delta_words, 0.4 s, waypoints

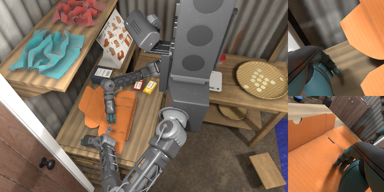R -219 1189 731, 0 100 0, 8 0 -100, 83, tips 15 -2 125, 21 96 125, 4 96 125, -12 97 121. L -326 1164 536, -9 96 26, 98 14 -17, 51, tips 15 -14 124, 21 -80 125, 4 -80 125, -12 -81 122. Base. Camera 1216, -1 80 60, 100 2 0

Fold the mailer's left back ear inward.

R left 26 away 9 tipaway 0 open 1t500500500i501500500m500500500r500501500 L open 1t500500500i500500500m500500500r500500500
